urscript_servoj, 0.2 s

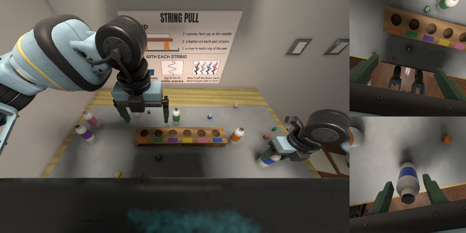R joints 17 83 -14 133 77 -87 45, 299 -387 952, 0 0 -100, -1 -100 0, 58. L joints 108 29 -75 118 -79 103 -89, 355 88 1123, 0 0 -100, 0 -100 0, 110. Torso joints 489. Base. Head 0 50. Camera 128 0 1407, 64 0 -77, 0 -100 0
servoj([0.3014, 1.4458, -0.2426, 2.3224, 1.3485, -1.5132, 0.7810]) # right
rq_move(121) # right
servoj([1.8769, 0.5000, -1.3052, 2.0678, -1.3859, 1.8023, -1.5450]) # left
rq_move(0) # left
set_torso([0.489])
set_base([0.000, 0.000, 0.0000])
set_head([0.0008, 0.8790])

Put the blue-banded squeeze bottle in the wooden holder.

rq_move(125) # right
